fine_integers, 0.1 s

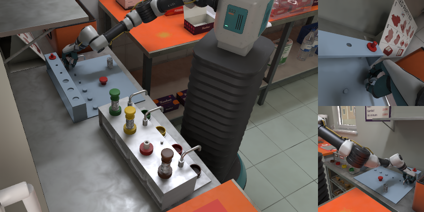R 304 -747 833, 3 -2 -100, 28 -96 3, 11, tips 15 35 123, 24 61 125, 6 61 124, -10 40 59, -21 39 53. Base. Camera 1294 336 1834, -66 -35 -67, -53 85 7
30401,-74687,83310,30851,4439,435,1141,1538,3458,12347,2427,6126,12456,646,6071,12406,-971,4007,5866,-2115,3919,5329,0,0,0

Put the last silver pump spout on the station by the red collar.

30412,-74737,83790,30850,4440,432,0,1649,5013,11754,2189,5300,12199,606,5446,12162,-978,4094,5710,-2071,3947,5237,-7,-5,-1
